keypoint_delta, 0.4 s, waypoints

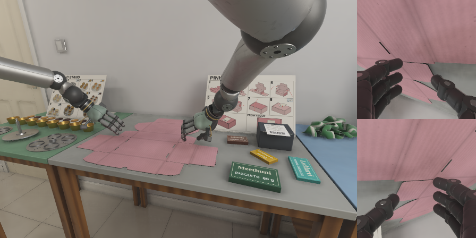R 52 299 689, -43 75 50, -90 -36 -24, 50, tips 0 -35 145, 23 33 147, 0 33 147, -23 33 147. L -303 300 793, 64 75 19, -63 36 69, 42, tips 0 31 145, 23 -29 147, 0 -29 147, -23 -29 147. Base. Camera 1121, -1 31 95, 100 2 0

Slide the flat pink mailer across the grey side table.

R500506496496499499504502502t500500500i500500500m500500500r500500500 L503504497503498497497501503t500499500i500500500m500500500r500500500 B500500500
